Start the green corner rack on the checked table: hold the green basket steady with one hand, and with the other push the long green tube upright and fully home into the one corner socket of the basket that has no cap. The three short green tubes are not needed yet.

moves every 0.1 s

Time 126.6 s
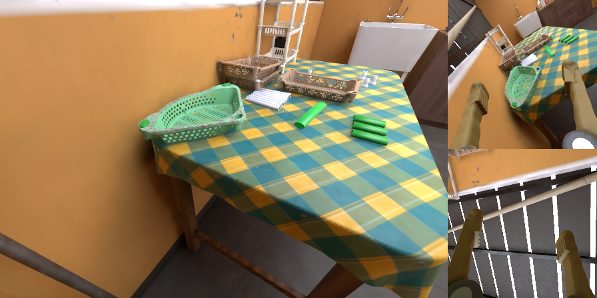C538 R546458324440529575421463451100e639475247 L449502288566506575571527435100e370443214

R501500498500500500470 L500498498500500500460
R503505504499503499500 L501501499498504503460
R507516513497507498500 L504504503494510506460
R511530525494511497500 L506509511491514510460
R515542534492514496500 L510513519489516513500
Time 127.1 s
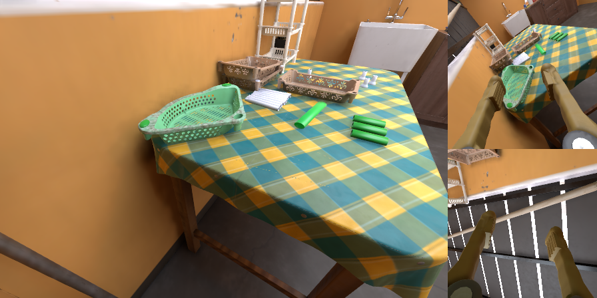C538 R548464329447534578417463459070e639474248 L450504290573516567562527426050e372439217

R518550540492516495500 L513518528488516514500
R519554542492517495500 L517523536487515515500
R519555543492518494500 L520528543487514515500
R519555543491518494500 L523532548487513516500
R519555543491518494500 L524534551488511516500e573496581
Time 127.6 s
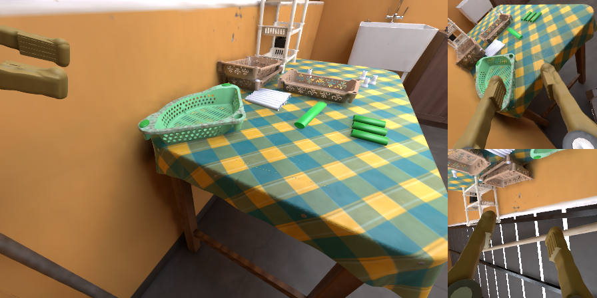C538 R555487347469547583407466485070e637467256 L457514307579542545539523411050e389428239

R519555542491518495500 L525536553489509516500e577505576
R519556542492517495500 L526537553491506515500e576515569
R519556542492517495500 L525538552492505514500
R519556542492517494500 L524539551494503513500
R518556541492518494500 L524541550495502513500
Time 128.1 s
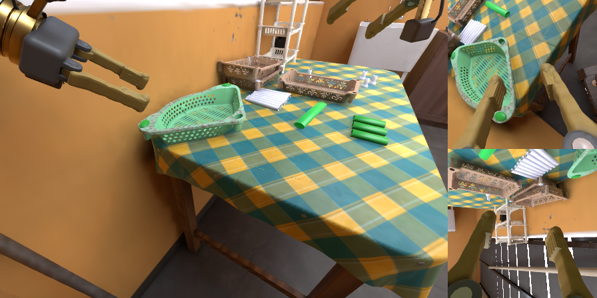C538 R562510365493558581404473511070e627458272 L467530329572562531526518405050e417431264

R518556540491518494500e449495558 L524543548497500512500
R518556539491518495500e447505556 L522545545498498512500
R518556539491517495500 L519544537500496510500
R517556538492517495500 L516542527502495507500
R516557537492517495500 L510532516503495504500
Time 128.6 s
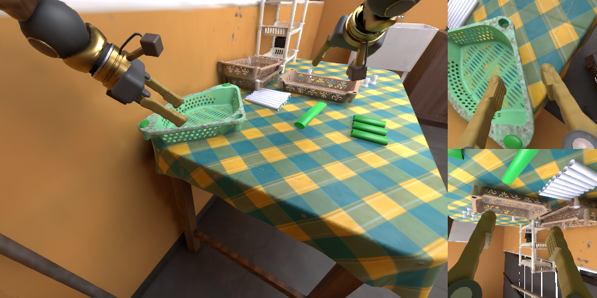C538 R570534382517568572409484537070e610458290 L477548346562572531526519405050e436447276

R516557536492518494500 L504519507502496502500
R516556532491518494500e429543540
R516553528491518494500e426552533
R513546520492516495500e431557525
R509538513493514496500
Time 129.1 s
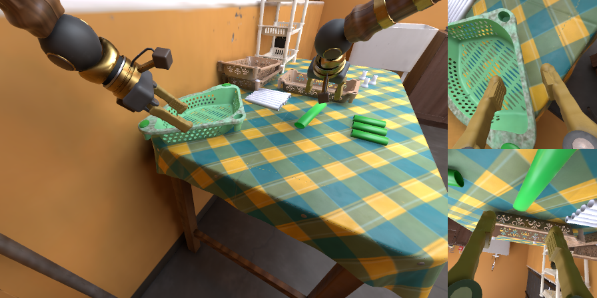C538 R577556396539573556420497559070e587471304 L477551348560573533528520406050e437451277

R504525505495511498500
hold
hold
hold
hold
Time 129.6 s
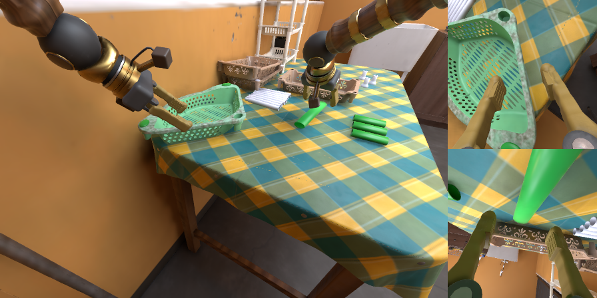C538 R577561397544575550424500565070e578479306 L477551348560573533528520406050e437451277

hold
hold
R501497495
R501496495
hold
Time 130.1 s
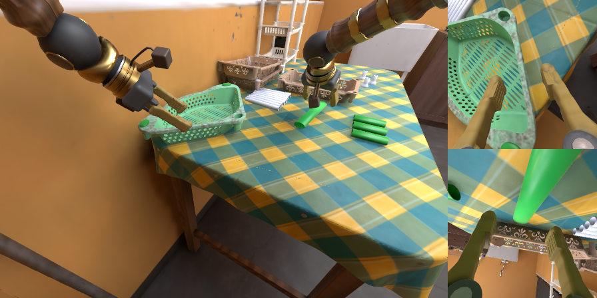C538 R577561397544575550424500565070e578479306 L477551348560573533528520406050e437451277

hold
hold
R501499495 L500500497
R502507498 L502506499
R503515500 L505514502
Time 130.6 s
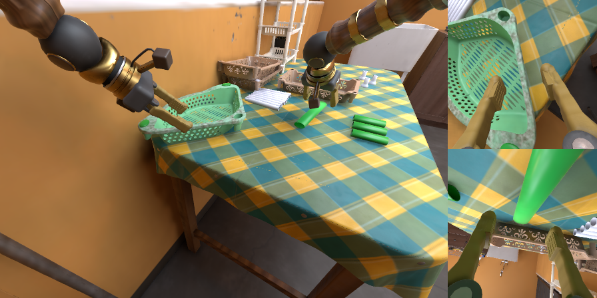C538 R578562398544575550424500565070e578479306 L477552348560573534528520406050e437452278

R503520500 L507522505501500500500
R503518498501499499500 L507526506
R502511495 L504525505
R501503493 L502521503
L500513500
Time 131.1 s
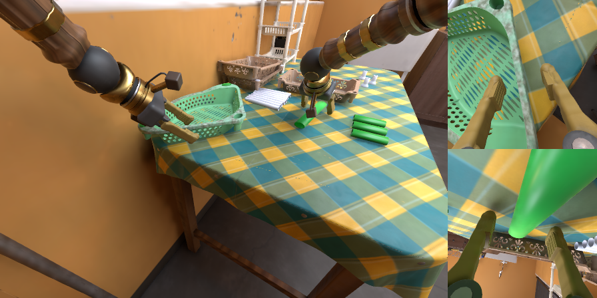C538 R578569399544574551424501565070e572487306 L480562351560573533527521406050e440463280

hold
hold
hold
R500495492500500500460 L499499497500499500460
R500496492500500500460 L499499497500499500460
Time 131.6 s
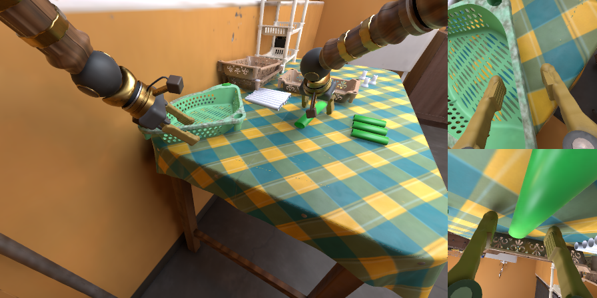C538 R578569399544574551424501565058e573487306 L480563351560573534528521406047e440464280

R500495492500500500460 L499499497501499501460
R500496492500500500460 L499499497501500500460
R500496493500500500469
hold
R500495493501500501500 L499500496499499500500
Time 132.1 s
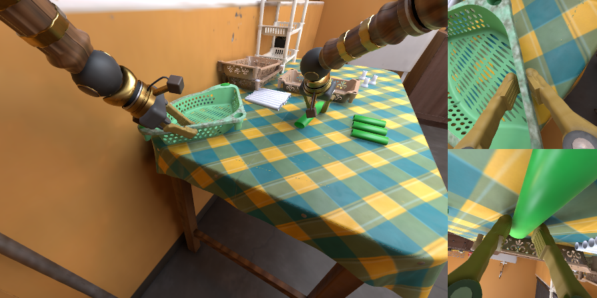C538 R578569400544574550424501565029e572487306 L480563352560572534527522406009e440464280

R499489492500503505500 L499501496
R498482491500507511500 L498501496499499500500
R494471490500510516500 L498501496
R488465488500512519500
R483463485500513521500e511485500
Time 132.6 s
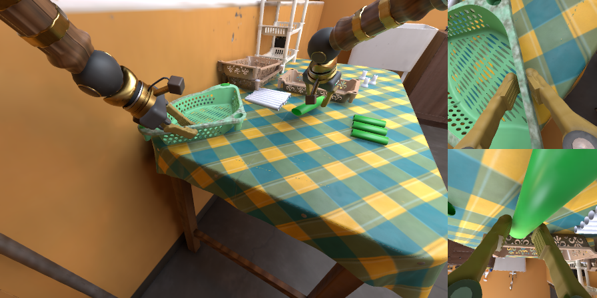C538 R576562398535581546433487573029e578480306 L480563352559573535526523406009e440464280

R478464483499513522500e510487499
R475468481499513522500e508490499
R472471480499513522500e505493500
R469474479499514521500
R467476479499514521500
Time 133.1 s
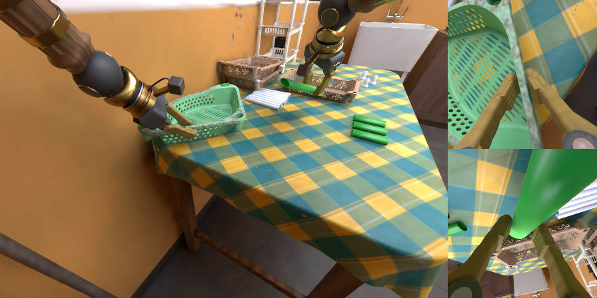C538 R565550392516590541455470584029e589471304 L480563352559573535526523406009e440464280

R466479478499513522500
R465481478499513522500
R465482478499513522500
R464484478499513522500e500506501
R464485478499513522500
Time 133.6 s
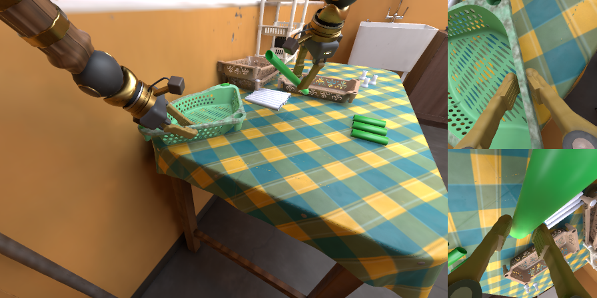C538 R550543384495592539482461590029e595466301 L480563352559573535526523406009e440464280

R463487478499513522500
R463489478499513522500
R462490478499513522500
R462490477499513522500
R462491477499513522500e496511503
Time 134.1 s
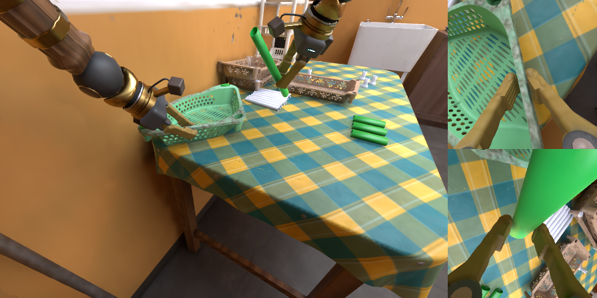C538 R534539376475588541512461591029e600467298 L480563352559573535526523406009e440465280

R462493477499513521500e496514503
R462495477499513521500
R462497477499513522500
R462499477499513522500
R463503477499513522500
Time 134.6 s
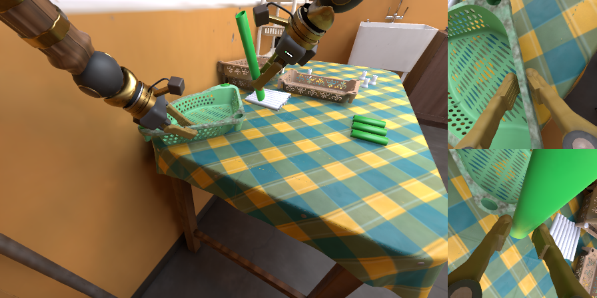C538 R519537367457578546540470587029e603470297 L480563352559573535526523406009e440464280

R464506478499513522500
R470511481499512520500
R478514485499510518500
R487512490499507512500
R494507494
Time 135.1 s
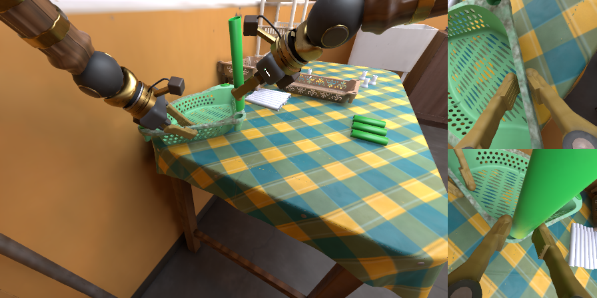C538 R509541362447567552558483580029e603480296 L480563352559573535526523406009e440464280

hold
hold
hold
hold
hold
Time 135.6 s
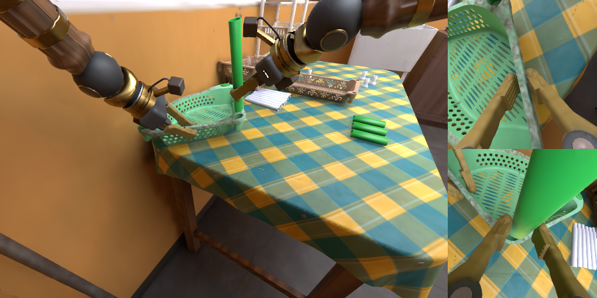C538 R509542362447566553558484580029e603481296 L480563352559573535526523406009e440464280

R500501497
hold
hold
hold
hold
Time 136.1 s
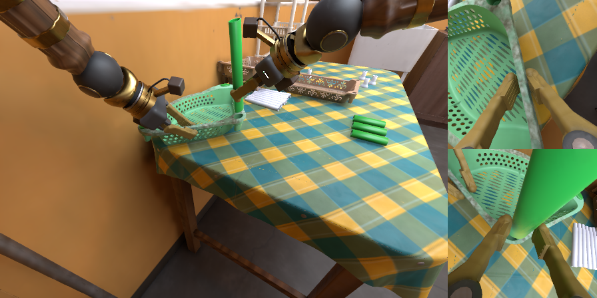C538 R509542362447566553558484580029e603481296 L480563352559573535526523406009e440464280

R500505497500498500500
R500510497500497500500
R500513496
R499512495
R498508494
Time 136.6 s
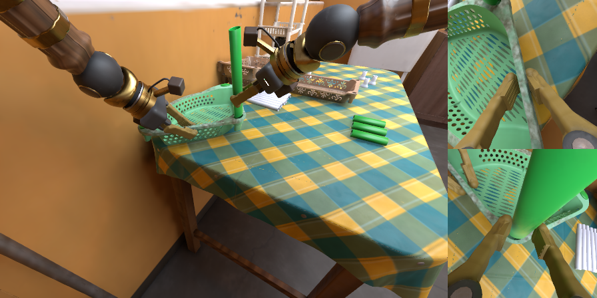C538 R508545361445566551556484581029e602483296 L480563352559573535526523406009e440464280

R497505493499500500500
R498503493498500501500
R498503494495500503500 L499500496
R500504496492499505500
R501503498490499507500e487493509
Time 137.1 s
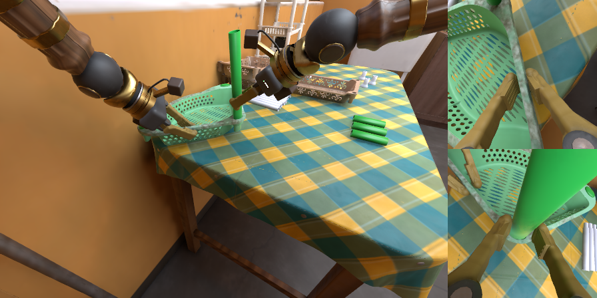C538 R508547361443567548556490582029e602483296 L480563351559573535526523406009e440465280

R501503498490499507500
R501504498492500505500
R500506498495500503500
R500507497
hold
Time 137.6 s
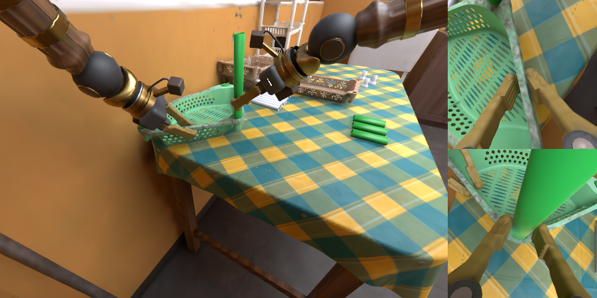C538 R509548362439567542556500583029e602480297 L480563351559573535527523406009e440464280

hold
hold
hold
R499504494501500502500
R500508493501499503500
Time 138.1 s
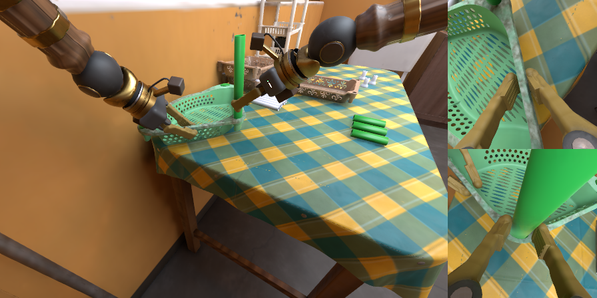C538 R509549362438566542556500583029e602481297 L480563351559573535526523406009e440464280

R500511493501499503500
R500511493
R499513493
R499515493
hold
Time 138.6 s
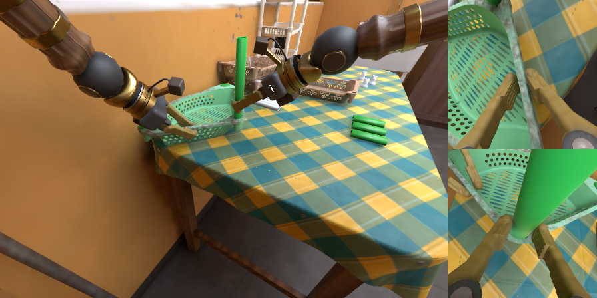C538 R509550362435563543556500583029e602483296 L480563352559573535527523406009e440465280

R499516493
hold
hold
R499509493
R499503493
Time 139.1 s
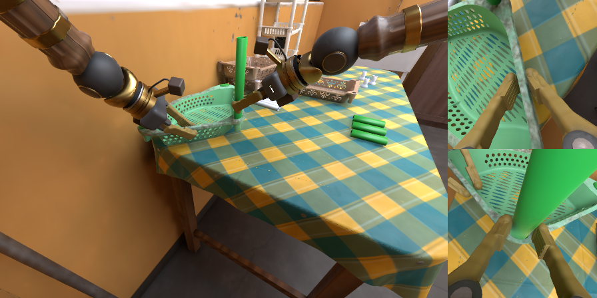C538 R509550362435563543556500583029e603483296 L480563352559573535527523406009e440465280

R499500493
R499498494
hold
R499498494499500499500
hold
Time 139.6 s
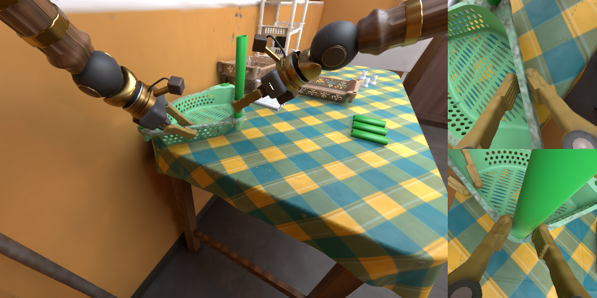C538 R509549362437565542556500583029e602481296 L480563351559573535527523406009e440464280

hold
hold
R498499494500500500535 L499501497499499499540
L499501497499499499540
L499500497499499499540
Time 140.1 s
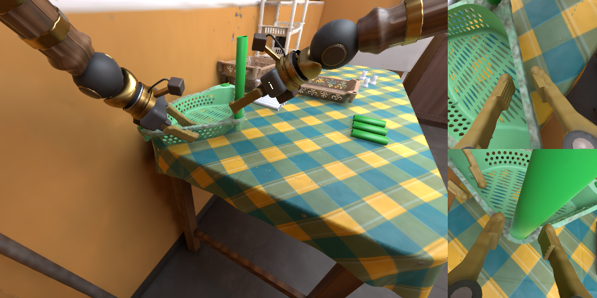C538 R509549361437565542556500583058e602481296 L480563351560573534527522406033e440465280

L498498497500499500500
hold
hold
R503496492 L499493496
R510488488 L498484493
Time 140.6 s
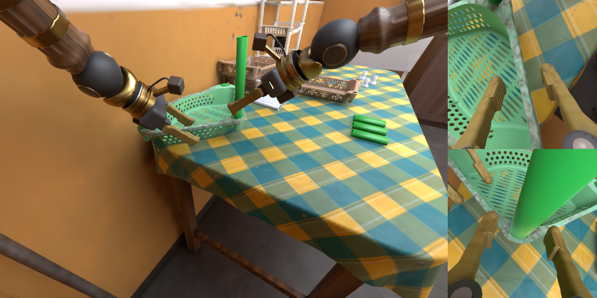C538 R510548361437565542556500583065e602481296 L480563351559573534527522406050e440464280

R517479483 L497473490
R522472480 L494465488e503478497
R525470478 L492461486e501476497
R526468478 L490460486
R525470479500501500500 L489463486
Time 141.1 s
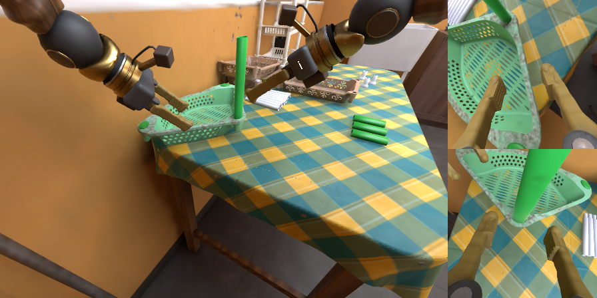C538 R519537355437565542556500583065e613475289 L477549347559573535528522406050e438450277

R522472480 L490467487
R516479484 L492475490
R509488490 L495485493
R503495494
hold
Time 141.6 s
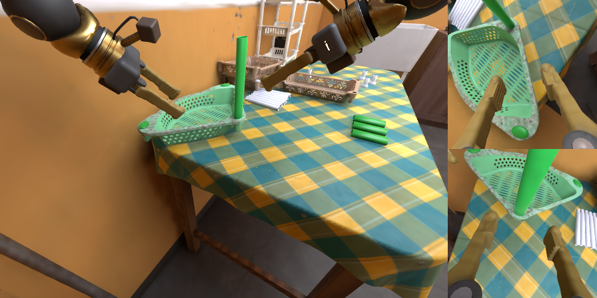C538 R525530351437565543557500582065e620471283 L475541344559573534527522406050e435441274

hold
L500499498
hold
hold
hold
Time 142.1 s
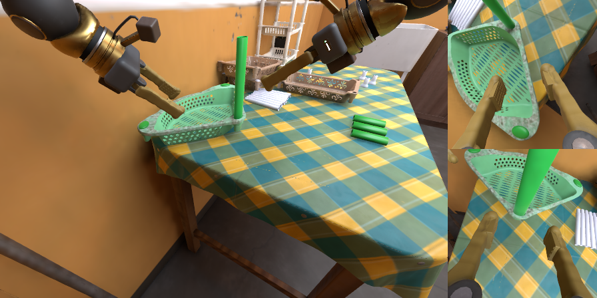C538 R525530351437565543557500582065e620471283 L475541345559573534527522406050e436441274

hold
hold
hold
hold
hold
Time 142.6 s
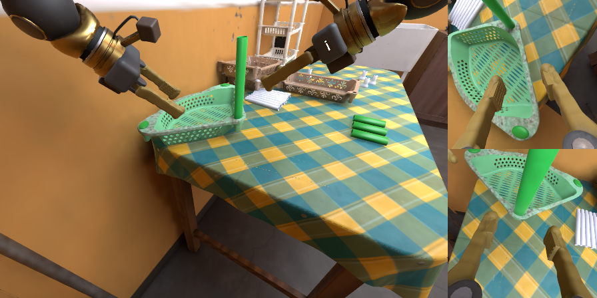C538 R525530351437565543557500582065e620471283 L475541345559573534527522406050e436441274

hold
hold
hold
hold
hold
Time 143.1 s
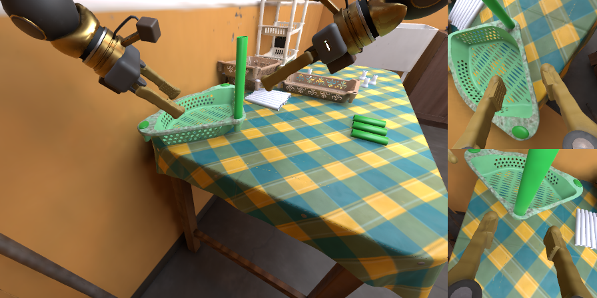C538 R525530351437565543557500582065e620471283 L475541345559573534527522406050e436441274

done
